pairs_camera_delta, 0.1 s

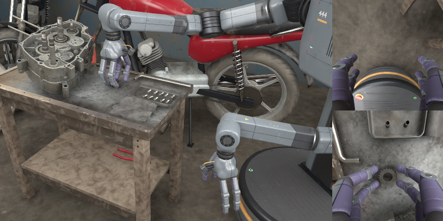R -206 -126 1293, -2 86 52, -44 46 -77, 46, tips 22 -33 175, 22 32 176, -22 33 176, -22 -33 176. L 203 308 1187, -2 86 52, -33 -49 81, 151, tips 22 88 176, 22 -88 176, -22 -88 176, -22 88 176. Camera 1248, 2 -86 -52

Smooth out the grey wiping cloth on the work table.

R: position x=+2 y=-15 z=-14 grip=-1 thumb thumb_x=+0 thumb_y=+0 thumb_z=+0 index index_x=+0 index_y=-2 index_z=-1 middle middle_x=+0 middle_y=-3 middle_z=-1 ring ring_x=+0 ring_y=+3 ring_z=+0 | L: position x=+0 y=+0 z=+0
